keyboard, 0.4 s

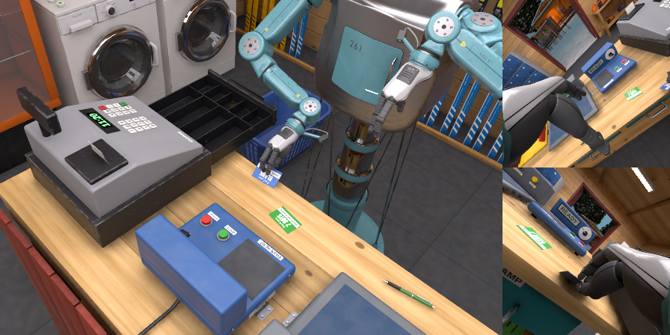R 95 988 987, -35 87 -35, -61 -50 -61, 7, tips 15 34 125, 21 55 126, 4 56 126. L 345 664 843, 0 100 0, 69 0 72, 96, tips 15 12 123, 21 -106 124, 4 -106 125. Camera 1021, 3 70 71, 100 -4 0

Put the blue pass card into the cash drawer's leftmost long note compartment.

R> a1 r4 s2 x7 thumb 0 6 0 index 0 -5 0 middle 0 -6 0
